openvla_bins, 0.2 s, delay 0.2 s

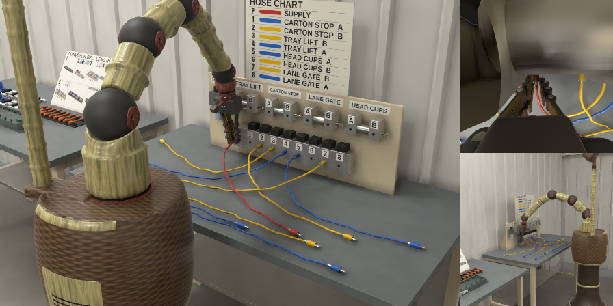R 17 -57 2006, 14 85 52, 79 22 -57, 13. Base. Camera 805, -2 -92 -38

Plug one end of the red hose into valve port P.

128 128 127 128 128 128 48 128 128 128
